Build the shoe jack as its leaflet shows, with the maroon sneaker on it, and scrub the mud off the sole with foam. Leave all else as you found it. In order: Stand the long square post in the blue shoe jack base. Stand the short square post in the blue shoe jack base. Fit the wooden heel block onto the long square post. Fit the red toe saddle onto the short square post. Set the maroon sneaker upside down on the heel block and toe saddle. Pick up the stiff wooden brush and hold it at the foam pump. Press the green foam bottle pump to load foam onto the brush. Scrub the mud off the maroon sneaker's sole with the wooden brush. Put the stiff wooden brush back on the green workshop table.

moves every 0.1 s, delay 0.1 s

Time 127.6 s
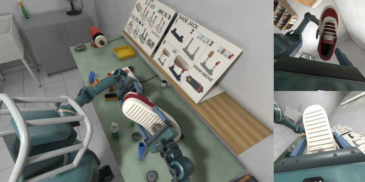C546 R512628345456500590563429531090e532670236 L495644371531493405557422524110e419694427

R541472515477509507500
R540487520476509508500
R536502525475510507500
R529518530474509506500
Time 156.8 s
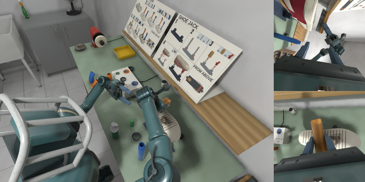C546 R532666383544582538565500424036e516624287 L491669396573497432508401513065e404722406

R499509500
R499514499
R500516499
R500515499
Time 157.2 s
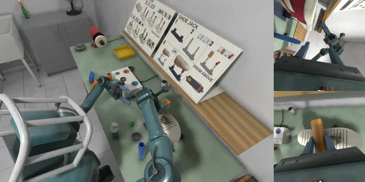C546 R532671383544582538565500424036e517625287 L491669396573497432507401513065e404722406

R500512499
R502506494
R506506487
R514506474
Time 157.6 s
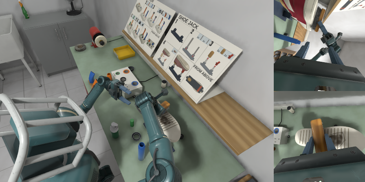C546 R532673381544581539565500424036e518626285 L491668396573497432507401513065e404722406

R520506462
R523506456
R522506458e511499461
R517506467
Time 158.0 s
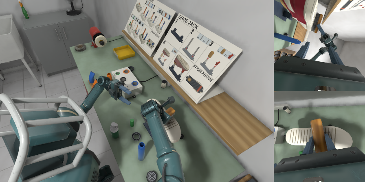C546 R538673369544581539566501425036e523626273 L491669396573497432507401513065e404722406

R511506479
R503505495
R497505508
R488505524
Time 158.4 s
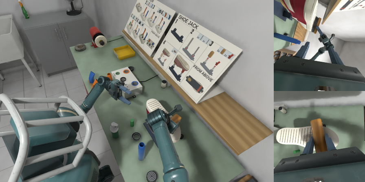C546 R542674361544581538565500424036e524625266 L491668396573497432507401512065e405722406

R481505536
R478505543
R479505542
R483506533
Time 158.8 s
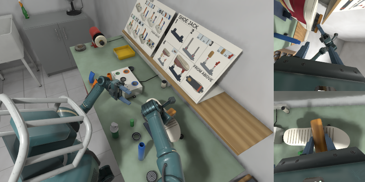C546 R536673375544581537565500424036e520625282 L491668396573497432507401512065e404722406

R488506521
R496506506
R503506493
R512506477
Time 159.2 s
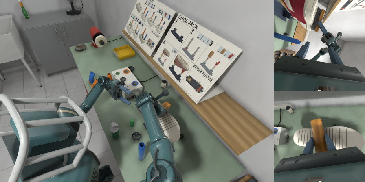C546 R532673381545581538565500424036e518626285 L491668396573497432507401512065e404722406

R519506464
R523506457e514498459
R522506458
R517506467
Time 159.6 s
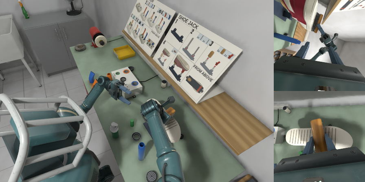C546 R539673367544581539565501424036e524625269 L491668396573497432507401513065e404722406

R511505479
R504505493 L501500500
R498505506
R490505520
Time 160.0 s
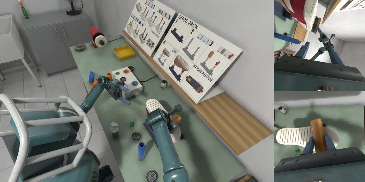C546 R542674360544581539565501424036e525625264 L491668396573497432507401513065e404722406

R484505532
R479505540
R478505543
R478505542
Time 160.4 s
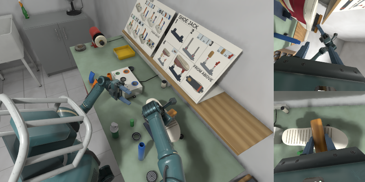C546 R536673373544581537565500424036e520625281 L491668396573497432507401512065e405722406

R480506538
R485506529
R490506519
R494506511
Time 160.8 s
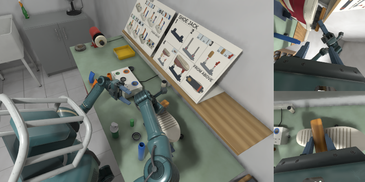C546 R530673386545581537565499424036e515627292 L491668396573497432507401512065e405722406

hold
hold
hold
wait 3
R498500502 L501496500499500501500
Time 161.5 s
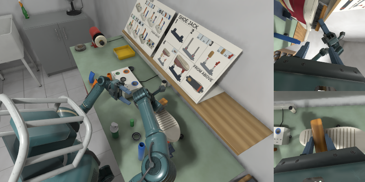C546 R529673387545581537565500424036e514627293 L491668396573497432507401512065e405722406

R498493502 L502490499498500502500
R496483502502500504500 L503481498497501504500
R492475500505501508500 L503471496495501506500
R487476498508501513500 L505461494493501508500
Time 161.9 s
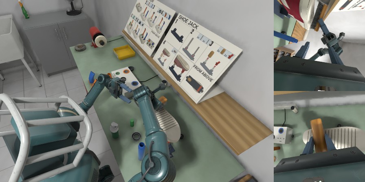C546 R528669388541582539565504424036e514626293 L492663396573498432512402516065e406720409

R483481498511501518500 L506456493492501509500e512468528
R480483497514501522500 L506459494492501509500
R480482495515501524500 L504466495493501507500
R481483493515501525500e518511474 L503476497495501505500
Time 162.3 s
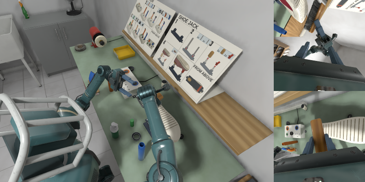C546 R519660387516582555557538427036e520628283 L495644393572500431525407527065e412705421

R482483493514500525500 L502485498497500503500
R483483492514500525500 L501493499
R485483491514501525500
R487483489514501525500
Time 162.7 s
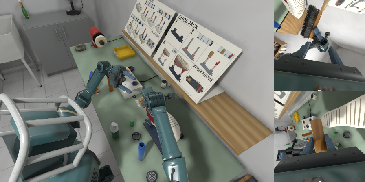C546 R512653384489569572536570438036e527635273 L495640392572500431528409529065e414702423

R487482489514500526500
R487482489513500526500
R488482489512501526500
R489481488512501525500
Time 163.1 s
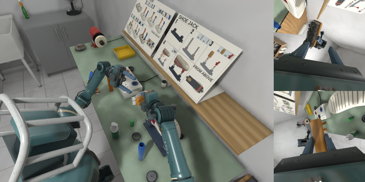C546 R507645379468545583505589454036e533646263 L495640392572500431528409529065e414702423

R489482489512501524500
R491484491510501520500
R492487493507500516500
R494490495505500511500
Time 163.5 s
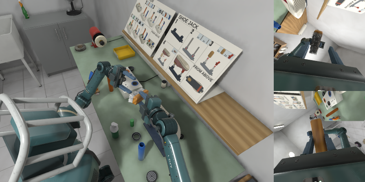C546 R502638375459522589478592467036e534655258 L495640392572500431528409529065e414702423

R497495497503500507500
hold
R499499500
hold
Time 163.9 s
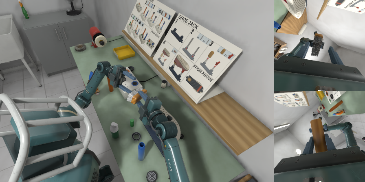C546 R502637375458516589472591470036e534657257 L495640392572500431528409529065e414702423

hold
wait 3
L504501497
L508502493
L515502487
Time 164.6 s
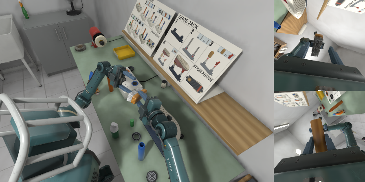C546 R501637375458517589472591470036e534657257 L496640392572500431528409529065e415702423

L519502483
L519501483
L515500485
L511500489499500500500
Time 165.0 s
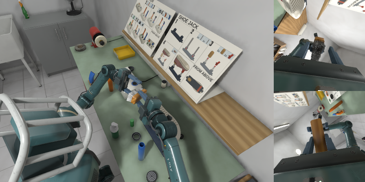C546 R502637375458517589472591470036e534657257 L504641385572500431528408529065e420702423

L508500492499501500460
L505500496500500500460
L502500499500500500460
L499500500500500500460
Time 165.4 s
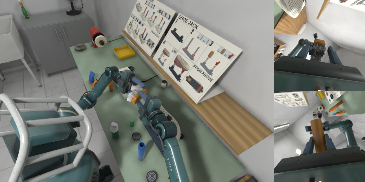C546 R502637375458517589472591470036e534657257 L507641382572499430528409530050e423702422

L499500500500500500460
L500499501500500500463
hold
hold
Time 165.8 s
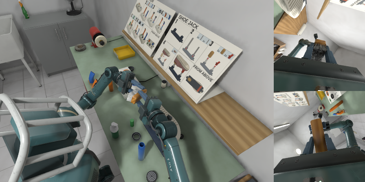C546 R502637375458516589472591471036e534657257 L507641382571500430528409529036e423702422

hold
R500501500499500500529
hold
hold
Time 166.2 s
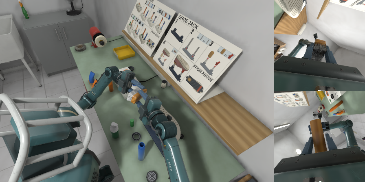C546 R502637375458516589472591470050e534657257 L507641382572500430528409529036e423701422

hold
hold
R500500500
R501500497
R504499491
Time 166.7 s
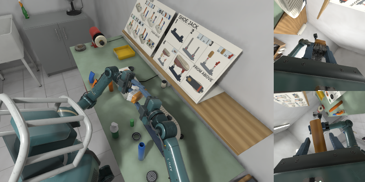C546 R502637375458517589472591470065e534657257 L507641382572500430528409529036e423701422

R508497482
R513495474
R513491473
R511484477
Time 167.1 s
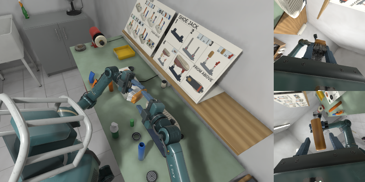C546 R506635366458517589472591470065e534658248 L507641382571500430528409529036e423702422

R506480485 L499501502500499500500
R503481494 L497503505499498502500
R501487499 L494506510498495505500
R499494501 L491510517497492508500
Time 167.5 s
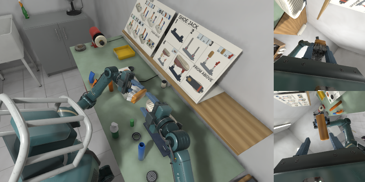C546 R508629361458517589472591470065e534656246 L506642383572500431529409530036e421702422

L486515524496489512500
L481520530495486516500e453491507
L476524534494484518500e448490504
R500500500 L473526536493483519500e449490500
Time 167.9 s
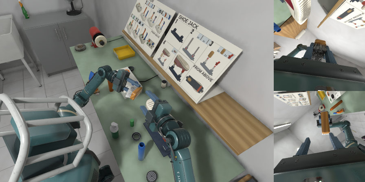C546 R508627361458517589472591470065e534655247 L499649395583511445539418542036e402699425

L471527536493482520500e456493496
L470528535493482521500
L468529534493482520500
L467531534493482520500
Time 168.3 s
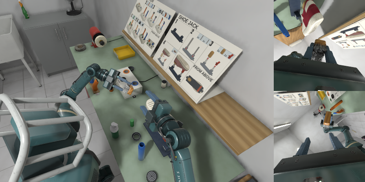C546 R508627361458517589472591470065e534655247 L487660410588532466547436561036e386698422

L467532533493481520500
L467533532493481521500
L467535531492481521500
L468537531492481520500
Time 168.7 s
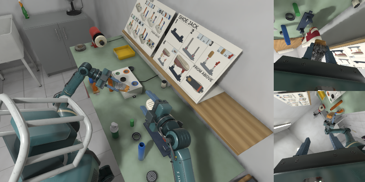C546 R508627361458517589472591470065e534655247 L473673423583554485543456579036e378699418

L469539530492481520500
L469540529493481521500
L471542527493482521500
L474543526492482520500
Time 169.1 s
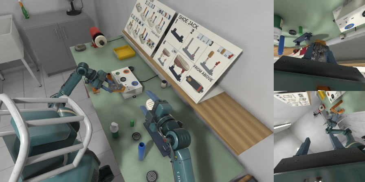C546 R508627361458517589472591470065e534655247 L460690435566576498530476593036e373700415

L477545525492481520500
L479547525493481520500e492489501
L482547523493483519500e493487503
L487545521494484517500
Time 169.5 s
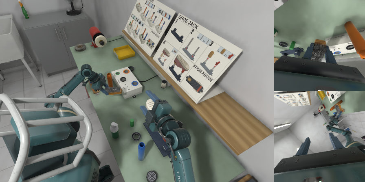C546 R508627361458517589472591470065e534655247 L450709446540591504508493599036e369696416

L491541517495486514500
L495535512496490510500
L499530507498494506500
L502525503
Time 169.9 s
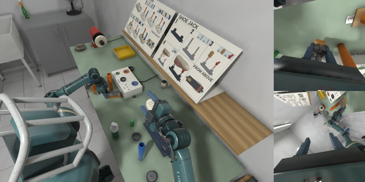C546 R508627361458517589472591470065e534655247 L446726452522598502491500600036e370692418

L503520501
L502515500
L501511500
L500508500
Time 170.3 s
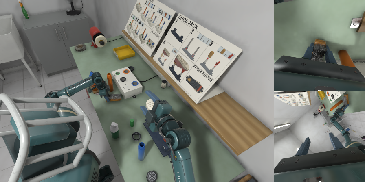C546 R508627361458517589472591470065e534655247 L447734453521598503490499600036e370694417

L500506500499500500500
L500507500
hold
hold
hold
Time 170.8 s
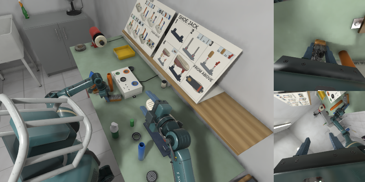C546 R508627361458516589472591470065e534655247 L447734453521598503490499600036e370694417

hold
R501500503
hold
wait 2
L500507500499500500516
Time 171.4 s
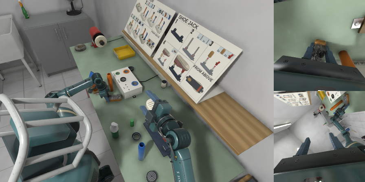C546 R508627361458516589472591470065e534655247 L447734453521598503490499600036e370694417

hold
hold
hold
R500500500 L500498500
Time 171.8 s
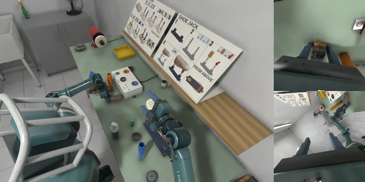C546 R508627362458517589472591470065e534655247 L447736453521598502490500600052e370694417

L499494500
L497489499
L495480499
L494473499
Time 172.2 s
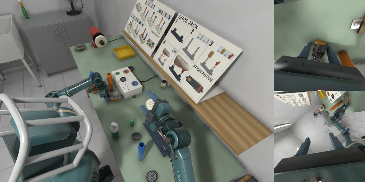C546 R508627362458517589472591470065e534655247 L446731452521598502490500600052e370694417

L494469499
L495469497
L502470488500502497500
L512471477500503493500
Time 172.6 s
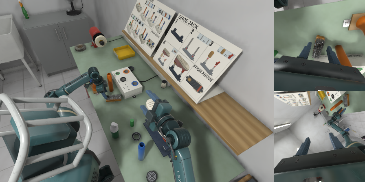C546 R508627362458517589472591470065e534655247 L445718451523597502491500600052e370692418

L520471468500504490500
L524471463500505489500e503502501
L522474465499505490500
L519478471499504492500
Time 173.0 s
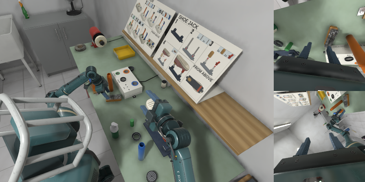C546 R508627362458517589472591470065e534655247 L454706436537593500497501600052e371693418

L514484480499503494500
L508490487500502496500
L504496494
L501499498
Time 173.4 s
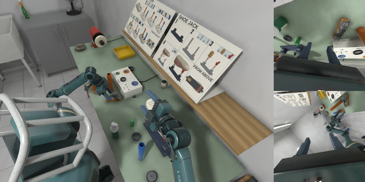C546 R508627362458517589472591470065e534655247 L458701430542591499500501600052e373692419

hold
L500500500
hold
hold
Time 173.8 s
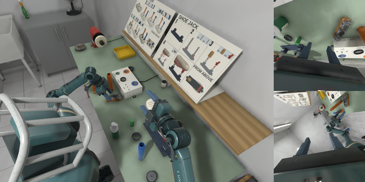C546 R508627362458517589472591470065e534655247 L458701430542591499500501600052e373692419

hold
hold
hold
hold
